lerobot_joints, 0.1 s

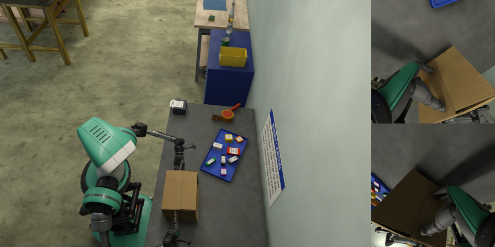R joints 17 47 -7 108 97 -84 109, 443 -158 904, -3 100 -3, 9 -2 -100, 96, tips 15 -10 123, 21 104 125, 5 106 125, -12 105 122, -28 103 103. L joints 17 51 -12 113 97 -75 113, 442 134 903, 3 -100 -3, -9 -3 100, 96, tips 15 9 124, 24 -102 125, 7 -106 125, -10 -40 66, -21 -39 60. Torso joints 221. Base. Camera 500 -738 2457, -3 65 -76, 100 8 3
{"right_j1.pos": 17.3, "right_j2.pos": 47.2, "right_j3.pos": -7.1, "right_j4.pos": 108.5, "right_j5.pos": 97.3, "right_j6.pos": -83.9, "right_j7.pos": 108.9, "right_grip.pos": 100, "right_thumb_x.pos": 14.7, "right_thumb_y.pos": -10.4, "right_thumb_z.pos": 122.9, "right_index_x.pos": 21.3, "right_index_y.pos": 104.2, "right_index_z.pos": 124.6, "right_middle_x.pos": 4.6, "right_middle_y.pos": 105.7, "right_middle_z.pos": 124.8, "right_ring_x.pos": -12.3, "right_ring_y.pos": 104.9, "right_ring_z.pos": 122.1, "right_little_x.pos": -28.1, "right_little_y.pos": 103.3, "right_little_z.pos": 102.9, "left_j1.pos": 17.2, "left_j2.pos": 51.0, "left_j3.pos": -12.3, "left_j4.pos": 112.7, "left_j5.pos": 97.3, "left_j6.pos": -74.9, "left_j7.pos": 113.5, "left_grip.pos": 100, "left_thumb_x.pos": 14.6, "left_thumb_y.pos": 9.5, "left_thumb_z.pos": 123.8, "left_index_x.pos": 23.7, "left_index_y.pos": -102.4, "left_index_z.pos": 125.4, "left_middle_x.pos": 6.9, "left_middle_y.pos": -106.1, "left_middle_z.pos": 125.2, "left_ring_x.pos": -9.8, "left_ring_y.pos": -39.9, "left_ring_z.pos": 66.0, "left_little_x.pos": -21.4, "left_little_y.pos": -39.0, "left_little_z.pos": 59.6, "t1.pos": 221.3, "forward.pos": 0.0, "left.pos": 0.0, "turn_left.pos": 0.0}

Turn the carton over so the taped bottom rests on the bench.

{"right_j1.pos": 13.3, "right_j2.pos": 47.4, "right_j3.pos": -3.0, "right_j4.pos": 113.7, "right_j5.pos": 96.0, "right_j6.pos": -79.7, "right_j7.pos": 103.6, "right_grip.pos": 100, "right_thumb_x.pos": 14.5, "right_thumb_y.pos": -8.6, "right_thumb_z.pos": 123.0, "right_index_x.pos": 21.3, "right_index_y.pos": 104.4, "right_index_z.pos": 124.5, "right_middle_x.pos": 4.7, "right_middle_y.pos": 104.5, "right_middle_z.pos": 125.4, "right_ring_x.pos": -12.3, "right_ring_y.pos": 105.0, "right_ring_z.pos": 122.0, "right_little_x.pos": -28.1, "right_little_y.pos": 103.4, "right_little_z.pos": 102.9, "left_j1.pos": 13.1, "left_j2.pos": 51.9, "left_j3.pos": -8.4, "left_j4.pos": 117.8, "left_j5.pos": 95.4, "left_j6.pos": -69.9, "left_j7.pos": 108.7, "left_grip.pos": 100, "left_thumb_x.pos": 15.2, "left_thumb_y.pos": 10.6, "left_thumb_z.pos": 123.8, "left_index_x.pos": 23.7, "left_index_y.pos": -103.5, "left_index_z.pos": 125.5, "left_middle_x.pos": 6.9, "left_middle_y.pos": -105.4, "left_middle_z.pos": 125.8, "left_ring_x.pos": -9.9, "left_ring_y.pos": -40.1, "left_ring_z.pos": 66.2, "left_little_x.pos": -21.0, "left_little_y.pos": -39.1, "left_little_z.pos": 59.2, "t1.pos": 221.4, "forward.pos": 0.0, "left.pos": -0.1, "turn_left.pos": 0.0}
